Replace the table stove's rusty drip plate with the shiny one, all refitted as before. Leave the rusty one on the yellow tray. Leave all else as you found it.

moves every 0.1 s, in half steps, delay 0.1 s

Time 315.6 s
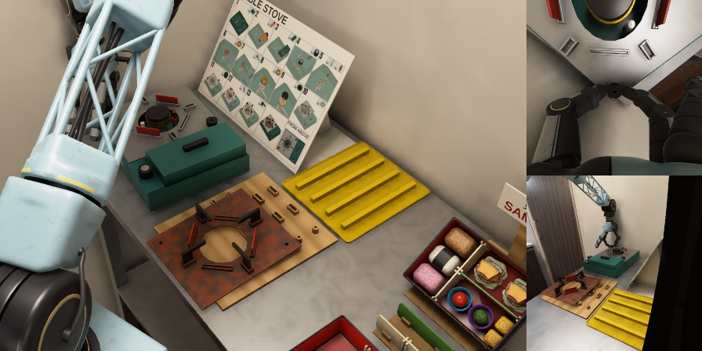C541 R410713552501600499481499402024t500475675i530620661m500523677r470620661e462589465

R500498500500576500500t500507499i500492506m500489497r500492506
R500498500498590500500i500492505r500492505
R500498500500592498500i500492505r500492505
R500498500500576498500t500503499i500497502m500494498r500497502
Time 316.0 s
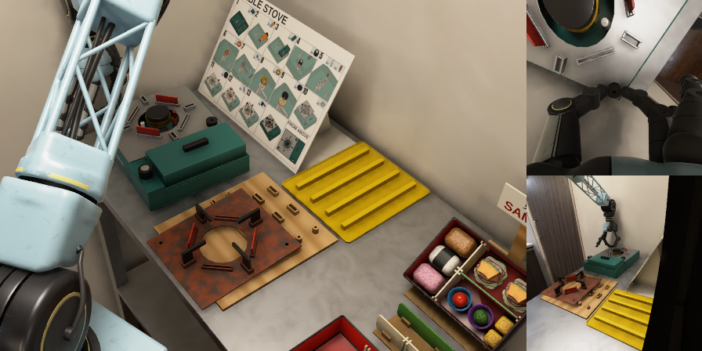C541 R410713552500600499440500420021t500477675i530611668m500521677r470611667e457585464

R500500500500544500500t500500499i500504497m500499499r500504498
R502500500500502500500t500499500i500506496m500500499r500506496
R502500500500452500500m500501500r500504497
R500500500500420500500t500499500i500502499e536522505
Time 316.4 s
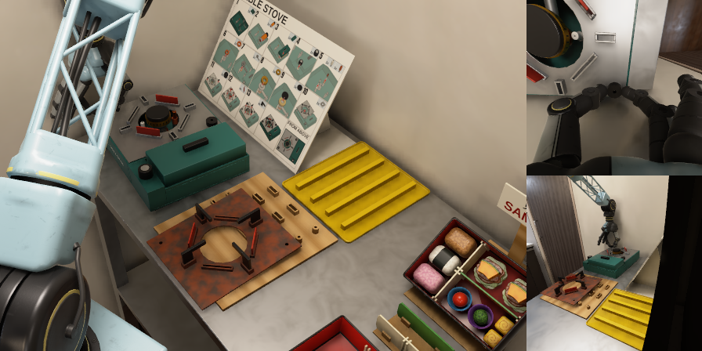C541 R410713552501600500417501445024t500476675i530610668m500523677r470611668e453583464

R500500500500410502500t500499500
R502500498500410502500t500499500i500507495m500502500r500508495
R500500500500430500500t500503499i500511492m500496499r500511492
R500500500500460500500t500506499i500504497m500491498r500503498
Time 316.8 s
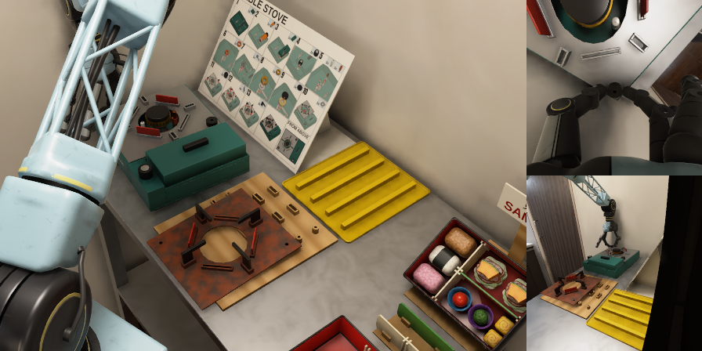C541 R410713552500600500466500406026t500475675i530614665m500524678r470615665e461588465

R498498500500484500500t500508498i500493505m500487497r500496503
Ri500492506r500493506
Rt500508498i500492506m500488496r500495504
Ri500492505r500496503
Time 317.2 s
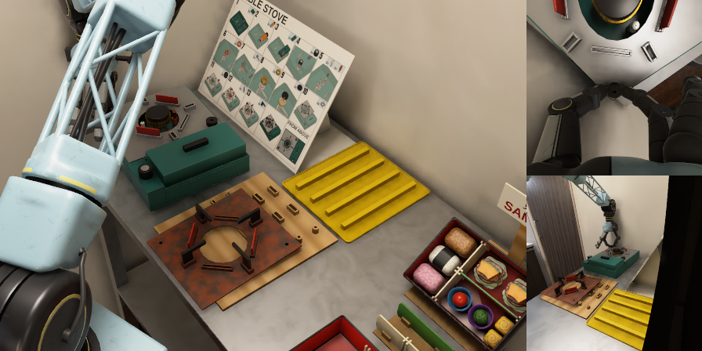C541 R410713552501600499485500401021t500477675i530614665m500521677r470614666e462589465

Ri500492505r500496503
R502500500500524500500i500492505
R502500500500560500500i500492505r500498501
R500500500500584500500i500493504
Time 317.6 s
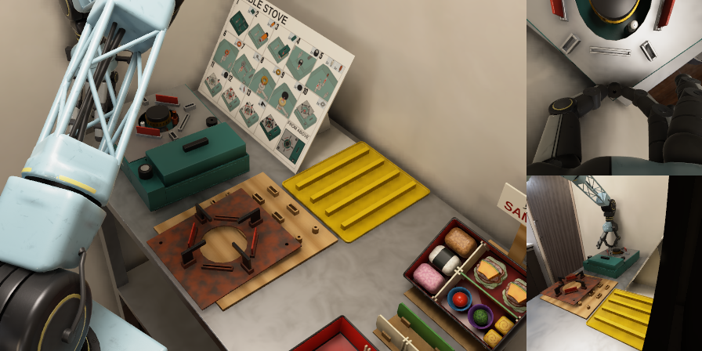C541 R410713552501600499477499403021t500477675i530605671m500522677r470609669e462589465

R500500500500592498500
R500500500500590498500t500506498i500498501m500490497r500498501
R500500500500564500500t500503499i500501500m500496499r500499501
R500500500500530500500t500499500i500502499m500501500r500501500
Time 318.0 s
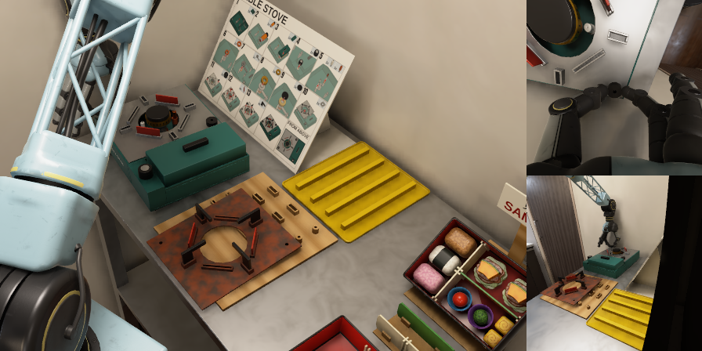C541 R410713552501600500422500437021t500477675i530599675m500522677r470608670e454584464

R500500500500480500500r500501500
R500500500500436500500t500499500
R502500500500414500500t500499500m500501500
R500500498500408500500t500498500m500502500
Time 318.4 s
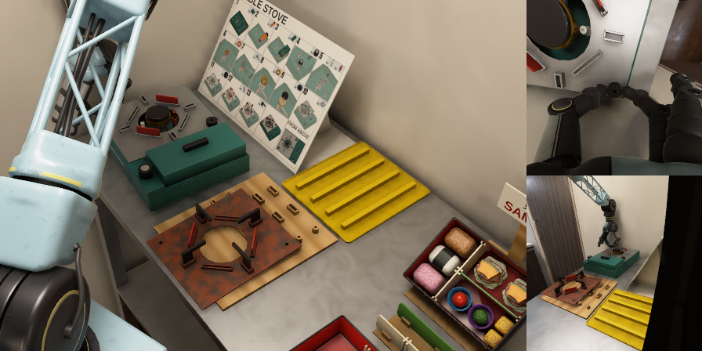C541 R410713552501600499429500430025t500476676i530601674m500524678r470608671e455584464

R500500498500414502500t500501500i500524483m500498500r500517486e536524503
R500500500500442502500t500505499i500521486m500493498r500515489
Rt500508498i500508494m500488497r500506495
R498498500502528500500t500508497i500496503m500488496r500492506
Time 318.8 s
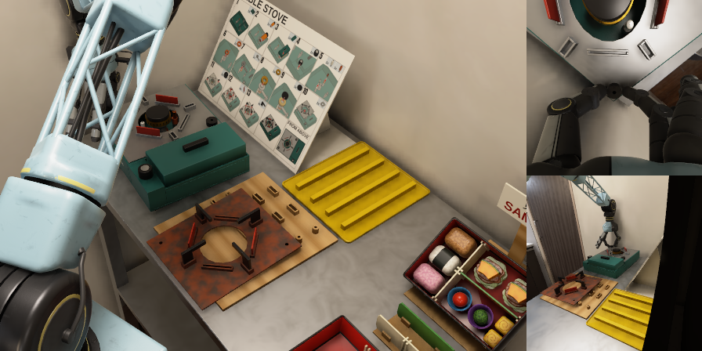C541 R410713552500600499482499402023t500476676i530620661m500523678r470620661e462589465

R500498500500570498500t500508497i500493506m500487496r500492506
R500498500500590500500i500497502r500492506
R498498500500592500500i500498501r500492505
R500496500500582500500t500505499i500499501m500492498r500496503
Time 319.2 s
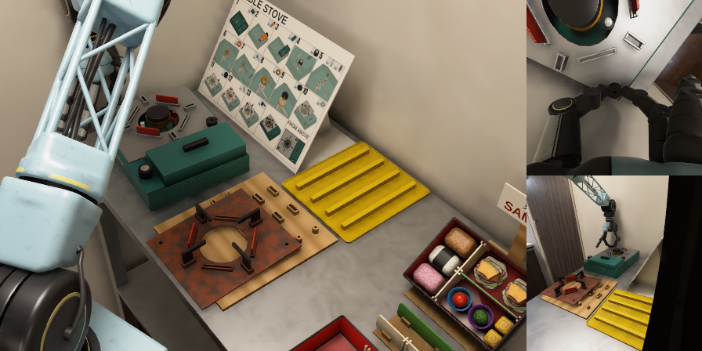C541 R410713552501600500443500418021t500478675i530611668m500522677r470612667e458586464

R500498500500552500500t500501500i500501499m500498500r500502499e484492500
R500498500500512500500t500499500m500501500r500505496
R500498500500462500500r500504497
R500500500500424500500t500499499i500501500m500501499
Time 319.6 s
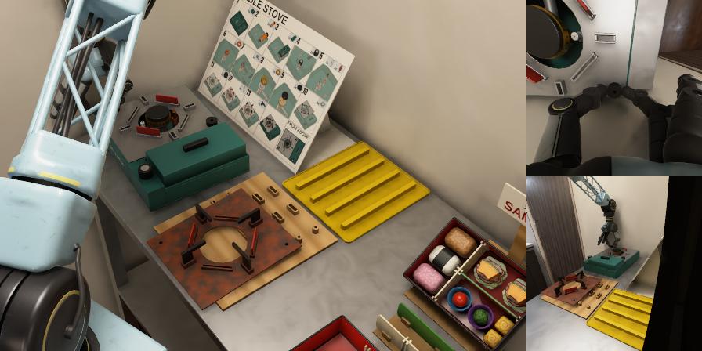C541 R410713552500600499416500446023t500476676i530610668m500523678r470611668e454583464

R500500500500410500500i500499501
R500500500500408500500t500498500i500500501m500502500
R500500500500424500500t500502500i500513490m500496499r500511491
R500500498500454500500t500505499i500510492m500491498r500506495
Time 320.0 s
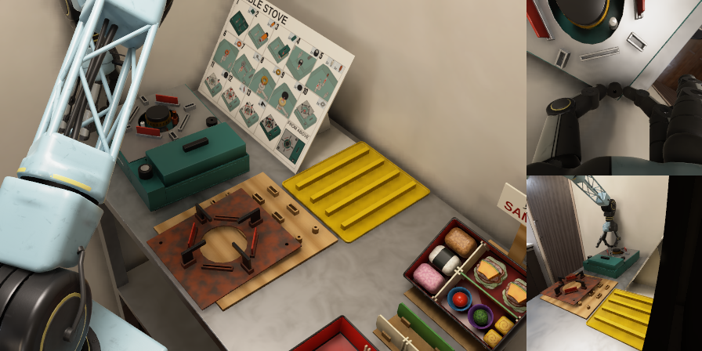C541 R410713552501600499463500407027t500475675i530611668m500525678r470613666e460587465

R500500500500498502500t500509498i500503497m500486496r500496503
R500498500500548500500i500494505r500492506
R500498500500580500500i500492506r500492506
R500498500500592498500i500492506r500492505e474482497
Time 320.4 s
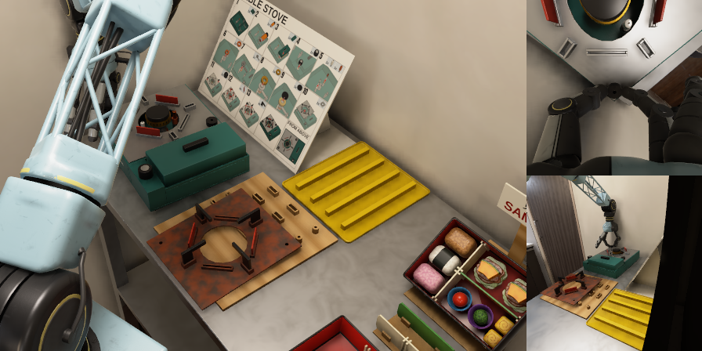C541 R410713552501600499467499406021t500477675i530617663m500522677r470614665e460588465

R500500500500592498500r500492505
R500500500500570500500t500503499i500503498m500495499r500498501
R500498500500538500500t500499500i500508494m500499500r500505497
R500500500500492500500m500501500
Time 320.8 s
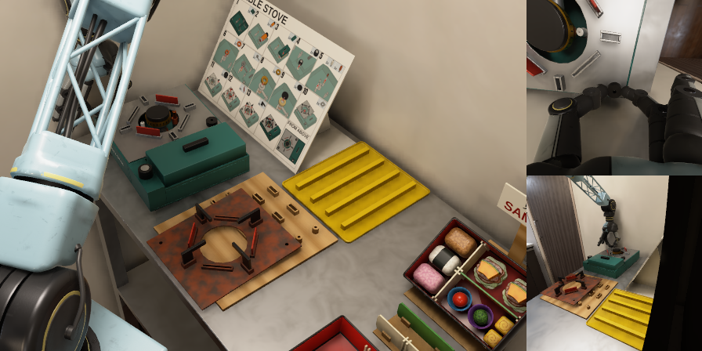C541 R410713552501600499418500443022t500477675i530607671m500522677r470606670e455584464

R500500500500444500500t500499500
R500500500500416500500t500499500m500501500
R502500498500408502500t500498500m500502500
R500500498500410502500t500499500i500513490m500499500r500513490
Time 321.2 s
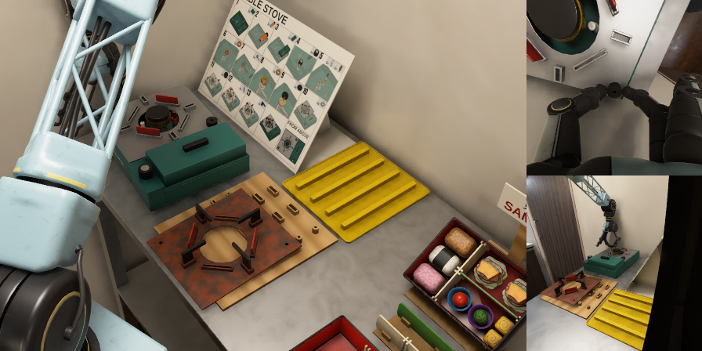C541 R410713552501600499439500421026t500475676i530610669m500524678r470612667e458586464

R502500498500436500500t500504499m500494498r500511492
R500500500502470500500t500507498i500507494m500489497r500501499
R500498500502520500500t500509497i500498502m500488496r500494505
R500498500500564500500t500507498i500493505r500492506
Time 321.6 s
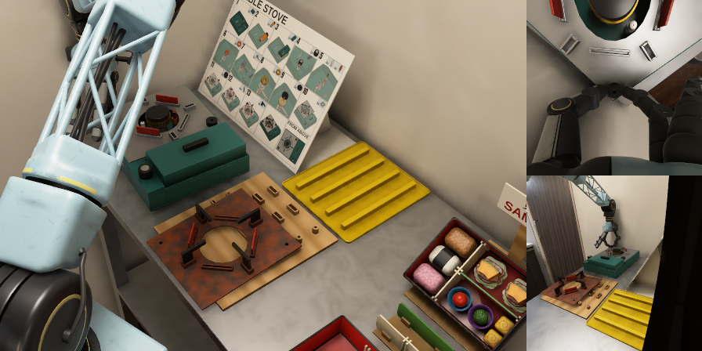C541 R410713552501600500483500402023t500476675i530619662m500522677r470621660e462589465

R500498502500586500500t500507498i500494504m500489497r500492506
R500498500500592500500i500494504r500492506
R500498500500586500500t500505499i500496503m500491498r500495503
R500498500500558498500t500502500i500501500m500497499r500501499
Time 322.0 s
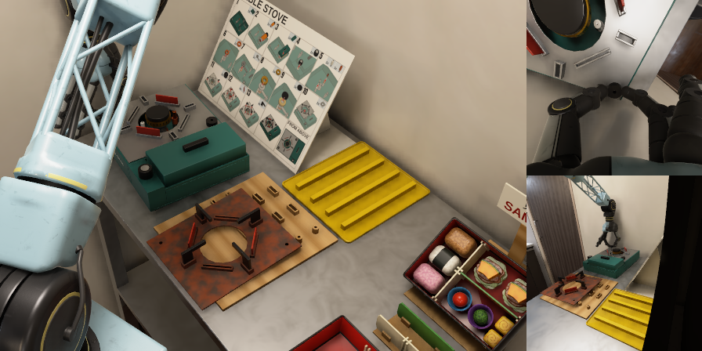C541 R410713552500600500432500427021t500477675i530611668m500522677r470611668e457585464

Rt500500499i500503498m500500499r500505496
R500500500500472500500t500499499m500501499r500503498
R500500500500430502500r500503498
R500500500500412502500t500499500i500501499m500501500r500503498
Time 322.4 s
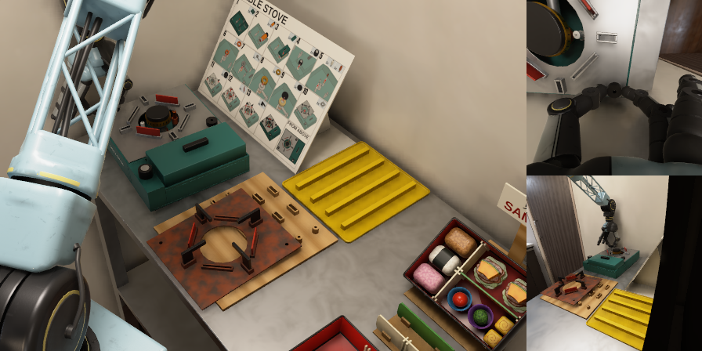C541 R410713552501600500425500434024t500475675i530612667m500523677r470608670e456584464

R502500500500408500500t500499500r500505496
R500500500500418500500i500512490m500499500r500516487e532524504
R500500498500448500500t500503500i500508494m500494499r500513490
R500500498500476500500t500507499i500498501m500489497r500507494
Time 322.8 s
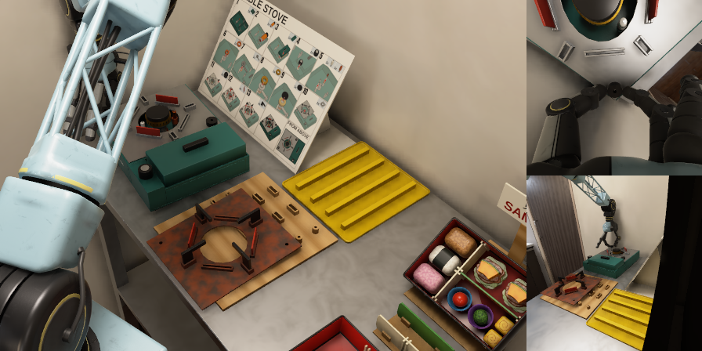C541 R410713552501600499478500402026t500474675i530618663m500524677r470613666e462589465

Rt500507498i500492506m500489496r500498502
Rt500507498i500492506m500489497r500493505
Rt500507498i500492505r500492506
Ri500492505r500492505
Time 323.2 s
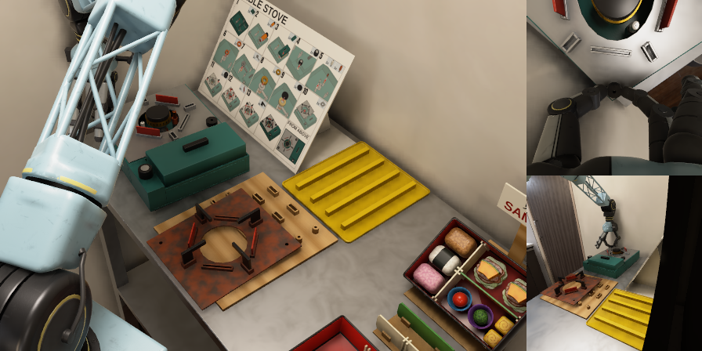C541 R410713552501600500484500401021t500477675i530613666m500521677r470615665e462589465

R502500500500512500500t500507498i500492505r500492505
R502500500500546500500i500492505m500489496r500493504
R500500500500576500500i500492504r500493504
R500500500500588500500
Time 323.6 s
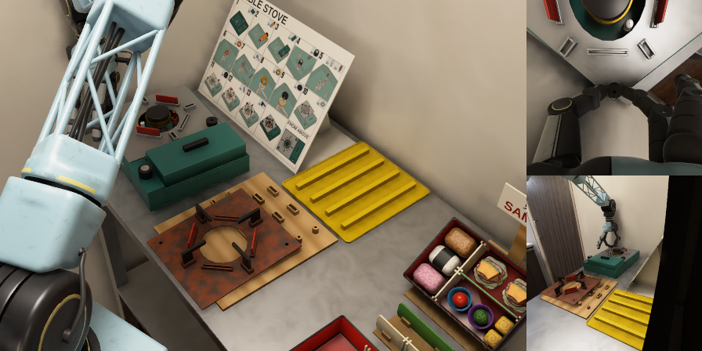C541 R410713552501600500462500407021t500477675i530603673m500521677r470604672e459587464

R500500500500592500500i500496502r500495503
R500498500500576498500t500504499i500499500m500494498r500499501
R500498500500544498500t500501500i500502499m500499500r500502499
R500500500500502500500t500499500i500503499m500501500r500503498
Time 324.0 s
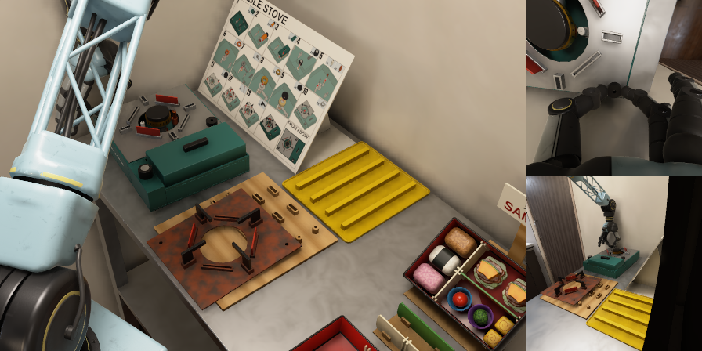C541 R410713552501600500419500442021t500477675i530598675m500521677r470600675e454583464

R500500500500452502500
R500500500500420500500t500499500m500501500
R500500500500410500500t500499500e538526505
R500500498500410500500t500499500i500507496m500501500r500507496
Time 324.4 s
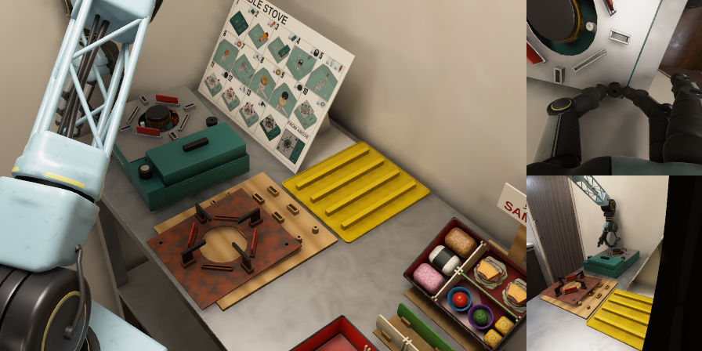C541 R410713552501600500437500423026t500475675i530601674m500524678r470603673e457585464

R502500500500430502500t500503499i500522484m500496499r500521485
R500500500500460500500t500506498i500515490m500491497r500513491
R500498500500508500500t500508498i500501499m500487496r500499500
R500500500500558500500i500492505
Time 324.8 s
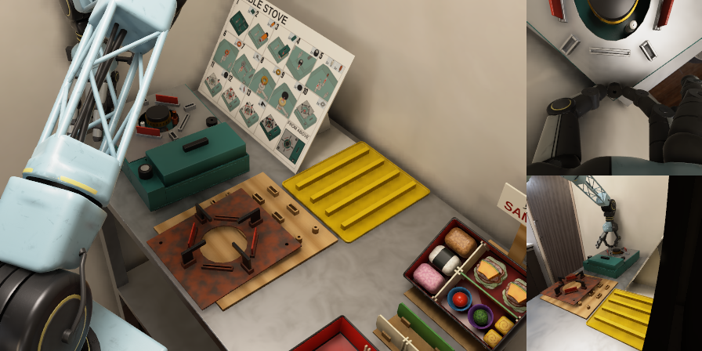C541 R410713552501600500483500402023t500476675i530616664m500523677r470618663e463589465

R500500500500584500500t500507498i500492505r500492505
R500498500500590500500i500492505r500492505
R500498500500590500500t500506498i500493504m500491497
R500498500500566498500t500502499i500499501m500496499r500499500
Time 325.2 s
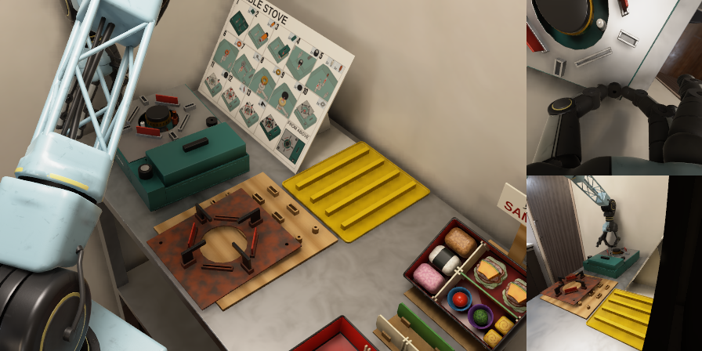C541 R410713552500600500428500430021t500477675i530607670m500522677r470607670e455584464

R500500500500530498500t500499500i500504497m500501500r500505497
R500500500500480500500i500505497
R500500500500436502500t500499500m500501500
R500500500500414502500t500499500m500501500
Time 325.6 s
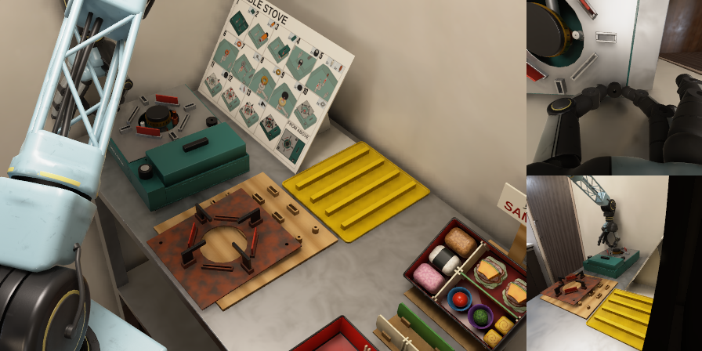C541 R410713552501600500419501441024t500476675i530608669m500523677r470609668e454584464

R502500498500408500500
R500498498500414500500i500515489m500499500r500514489
R500500500500442500500t500503500i500512491m500494499r500511492e526520503
Rt500506498i500502499m500489497r500501499
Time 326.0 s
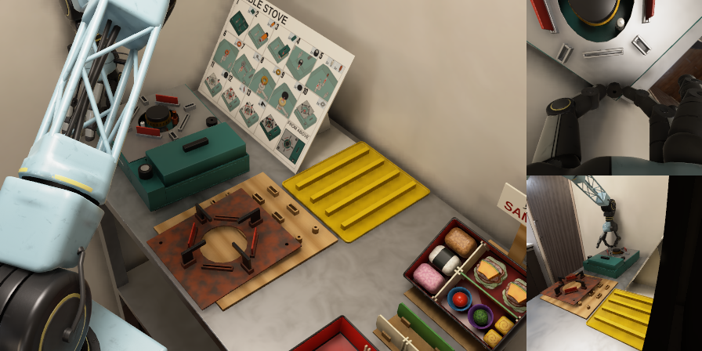C541 R410713552501600500472500404026t500475675i530613666m500524677r470613666e461588465

R500500500500530500500t500507498i500492506m500488496r500492506
R500500500500572500500t500507498i500492506m500488496
R500500500500588500500i500492505r500492505
R500498500500590500500i500492505r500492505
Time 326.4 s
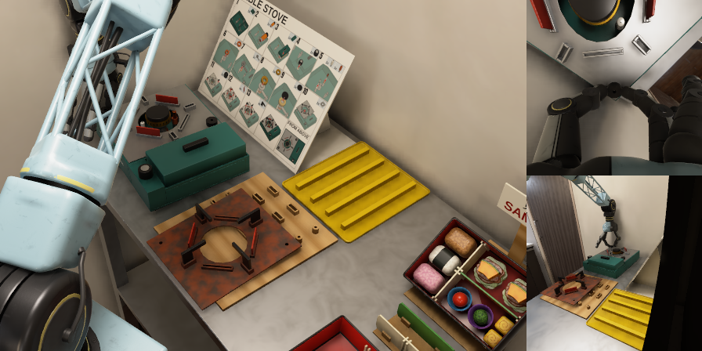C541 R410713552501600499457500409021t500477675i530613666m500521677r470614666e460588465

R502498500500582498500t500504499i500496503m500493498r500496503
R500498500500552498500t500501500i500503499m500498500r500503498
R500500500500512500500t500499500i500505497m500501500r500506497
R502500500500462502500
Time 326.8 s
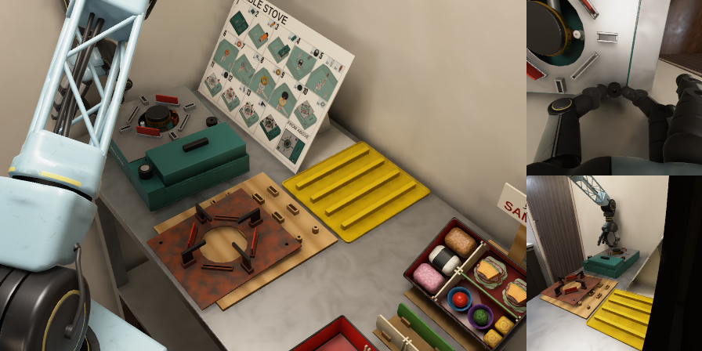C541 R410713552501600500416501446022t500477675i530609669m500522677r470608669e454583464

R500500500500424500500t500499500m500501500
R500500500500410500500i500501499
R500500498500408500500m500500499r500501499
R502500498500424502500t500502500i500512491m500497500r500510491
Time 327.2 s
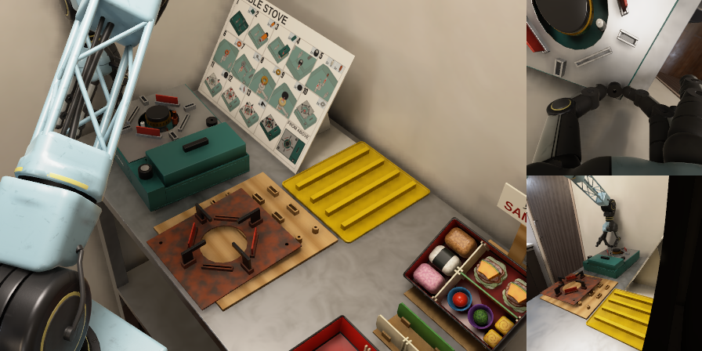C541 R410713552501600500448500415026t500475675i530612667m500524678r470614666e459586465

R502500500500456500500t500505499i500507495m500492498r500506495
R500498502500498500500t500508498i500497502m500488497r500497502
R498500500500548500500i500492506r500492506
R500500500500580500500t500507498i500494504m500488496r500492506e478482495
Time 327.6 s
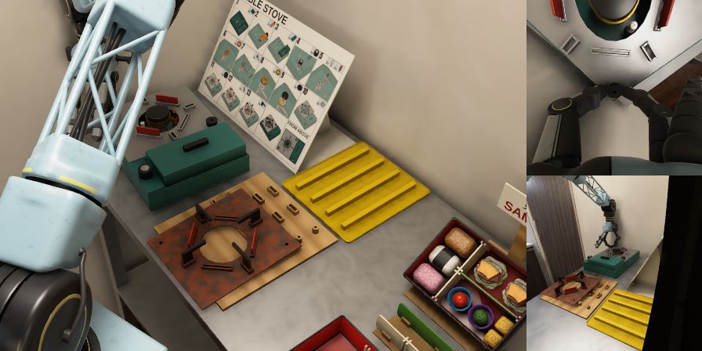C541 R410713552501600499479499402022t500477675i530617664m500522677r470619662e462589465

R500498500500590500500t500507498i500499501r500492505
R500500500500592500500i500502498r500492505
R500498500500572498500t500503499i500502499m500494498r500498501
R498498500500538498500t500499500m500500501r500505497
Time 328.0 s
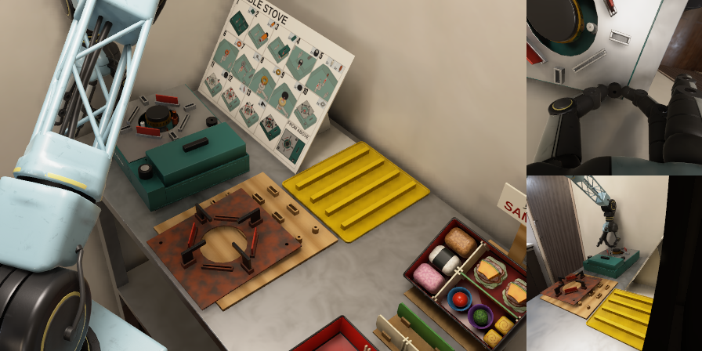C541 R410713552500600499425500434021t500478675i530607671m500522677r470608669e456585464

R500500502500490500500m500501500
R500500500500444500500t500499500
R500500500500416500500t500499500m500501500
R500500498500408502500t500498500m500501500
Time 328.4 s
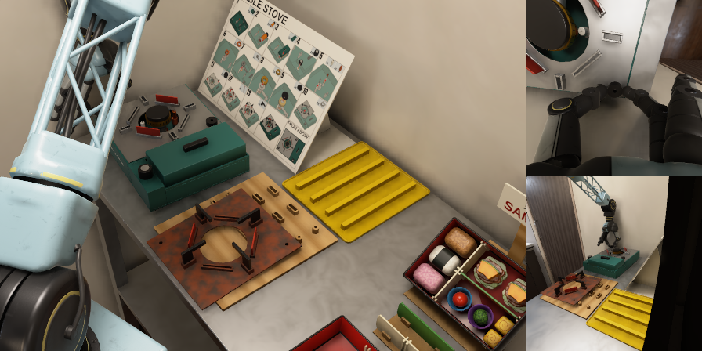C541 R410713552501600500426500432025t500476675i530607671m500524678r470612667e456584464

R500500500500412502500t500499500i500511492m500499500r500512490
R502500500500436500500t500504499i500516487m500494498r500510492e528522504
R500500500500466500500t500507498i500511492m500489497r500501499
R500500498500488500500t500509498i500501499m500487496r500492506
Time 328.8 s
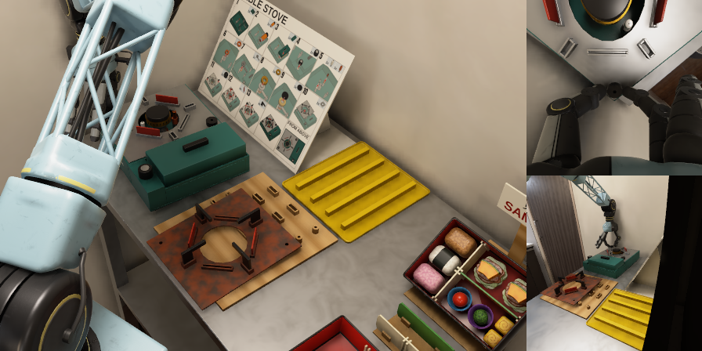C541 R410713552501600499482500402024t500476675i530616664m500523678r470621660e463590465

Rt500507498i500495504r500492506
Rt500508498i500493505m500488496r500492506
Ri500492506r500492505
Rr500492505
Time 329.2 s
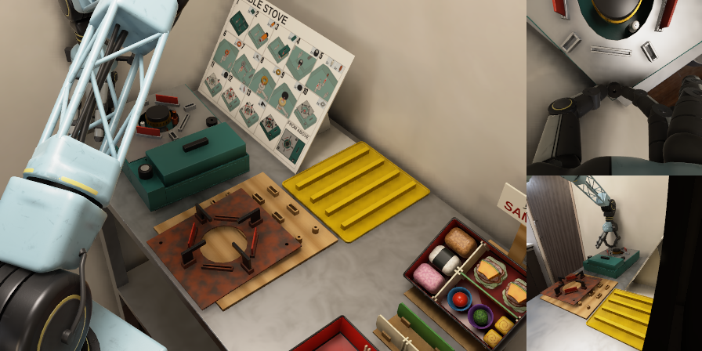C541 R410713552501600500484500401021t500477675i530614666m500521677r470613666e463590465

Ri500495503r500492505
Ri500498501r500492505
Rr500492504
Ri500497502r500494503
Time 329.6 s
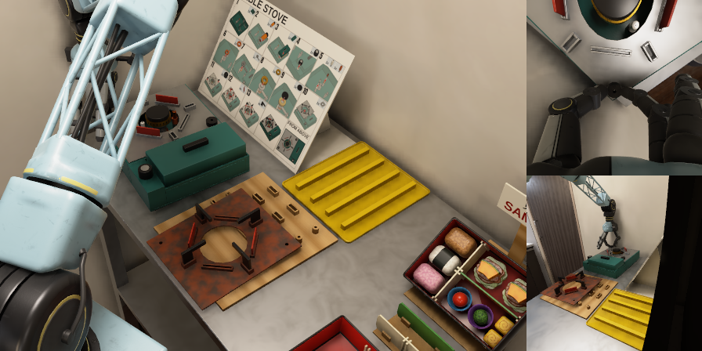C541 R410713552501600500484500401021t500477675i530607671m500521677r470603672e463590465

Ri500496502r500495502
hold
hold
R502500498500538500500i500496502r500498501
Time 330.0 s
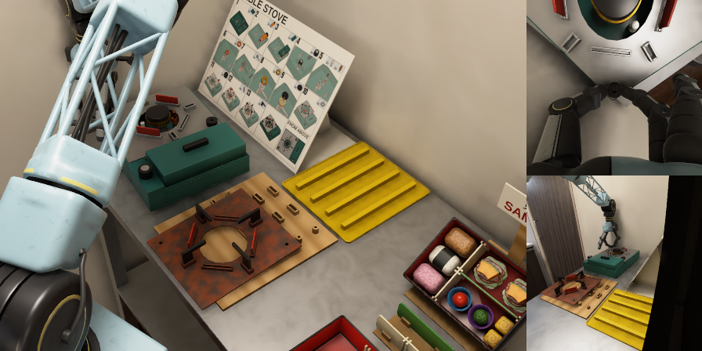C541 R410713552501600500484500401021t500477675i530603673m500521677r470596676e463590465

R502502498500576500500
R500500500500590500500
R500500500500592500500i500497501
R502500500500582500500t500505499i500498501m500493498
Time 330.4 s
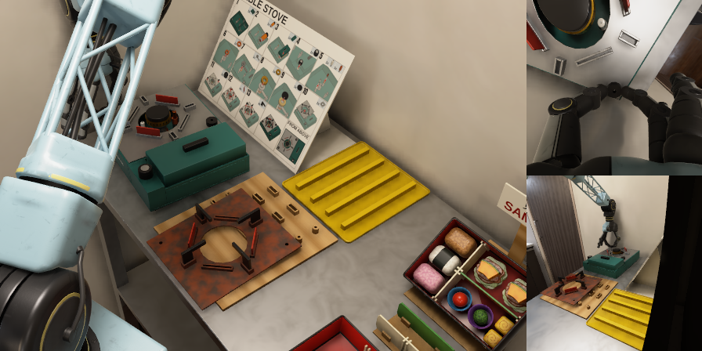C541 R410713552500600500436500423021t500477675i530600674m500521677r470594676e459586464

R500500498500552498500t500501500i500501500m500498500
R502502500500512500500t500499500i500502499m500501500
R500500500500462500500
R500500498500424500500t500499500
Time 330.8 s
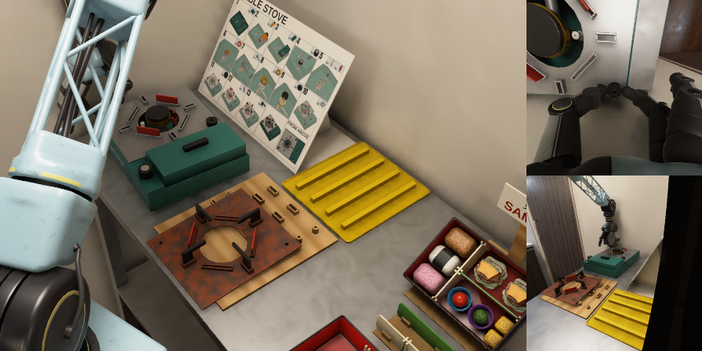C541 R410713552501600500418500443024t500476676i530600675m500523678r470594676e454583464

R500500498500410500500t500499500m500500499
R500500500500408500500t500498500m500501500
R500500502500424502500t500503499i500524483m500497499r500530481
R500500500500454502500t500507498i500519487m500491498r500525485
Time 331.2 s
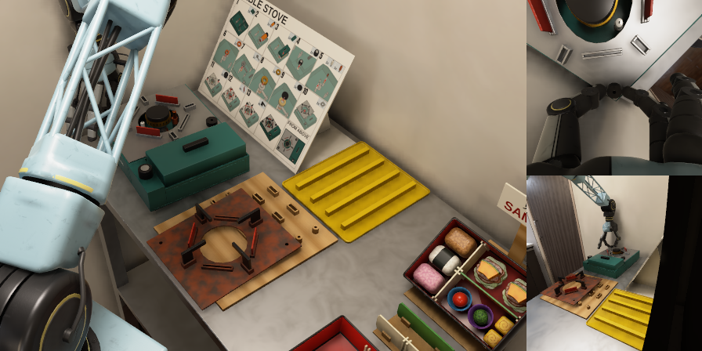C541 R410713552501600500470500405026t500474676i530601674m500524677r470595676e460587465

R500498500500498500500t500510497i500506496m500487496r500510494
R500498500500548498500i500492505r500494504e488492498
R500498500500580498500i500492505r500492506
R500498500500590500500i500492505r500492505
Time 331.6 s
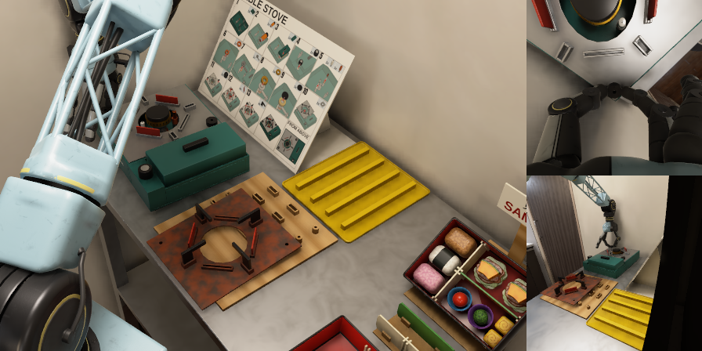C541 R410713552501600500459500409021t500477675i530611667m500521677r470612667e461589465

R500498500500592500500i500493504r500492505
R500498500500572500500t500504499i500498501m500495499r500498501
R500498500500538500500t500499500i500504498m500500501r500505497
R502500500500490500500m500501500
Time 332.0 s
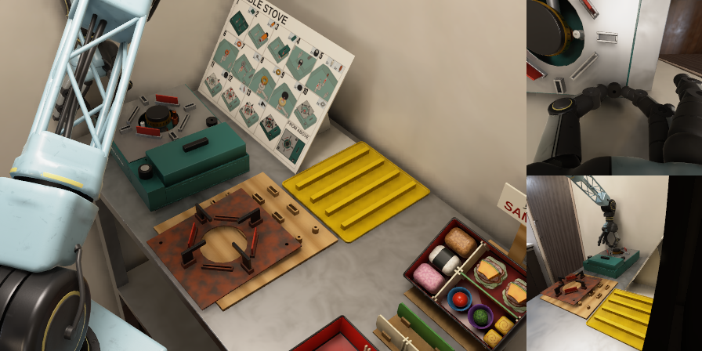C541 R410713552500600499415500448023t500476675i530606670m500522678r470607671e455584464

R500500500500444500500t500499500
R500500498500416500500t500499500m500501499
R500500498500408500500t500498500
R500500500500410500500t500499500i500515489r500514489
